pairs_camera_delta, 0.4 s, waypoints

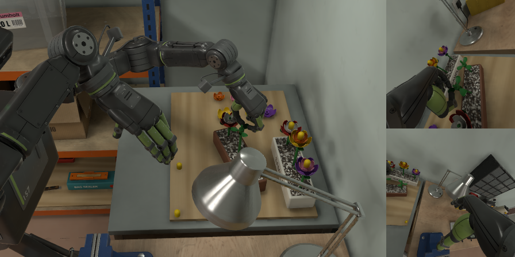R -94 25 833, 1 71 70, 93 26 -27, 96, tips 15 -12 123, 21 106 124, 4 106 125, -13 107 122, -28 104 102. L 149 -2 1207, 1 68 73, -79 -44 42, 3, tips 18 -33 107, 19 -58 108, 6 -44 68, -10 -41 60, -22 -41 54. Base. Camera 998, 0 -71 -70

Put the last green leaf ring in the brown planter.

R: position x=+0 y=+0 z=+0 | L: position x=+0 y=+7 z=+7 grip=-3 thumb thumb_x=+0 thumb_y=-4 thumb_z=-2 index index_x=+0 index_y=+3 index_z=-1 middle middle_x=+0 middle_y=+0 middle_z=+0 ring ring_x=+0 ring_y=+0 ring_z=-1 little little_x=+1 little_y=+0 little_z=+0 | base forward=+0 left=+0 turn_left=+0.0
